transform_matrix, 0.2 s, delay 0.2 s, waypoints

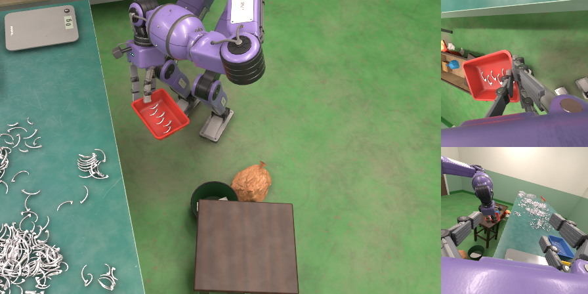R 336 -295 996, 64 77 -7, 77 -64 2, 128. L 488 80 739, 39 17 -90, -40 -85 -33, 6. Camera 1123 620 1771, -49 -21 -85, -48 87 6
right matrix: 0.025 0.771 0.636 0.336 0.069 -0.636 0.769 -0.295 0.997 0.025 -0.069 0.996; gripper: 0.128
left matrix: 0.832 -0.396 0.388 0.488 -0.489 -0.855 0.175 0.080 0.262 -0.335 -0.905 0.739; gripper: 0.006

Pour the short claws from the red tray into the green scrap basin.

left matrix: 0.881 -0.205 0.426 0.473 -0.280 -0.952 0.121 0.131 0.381 -0.226 -0.896 0.606; gripper: 0.000
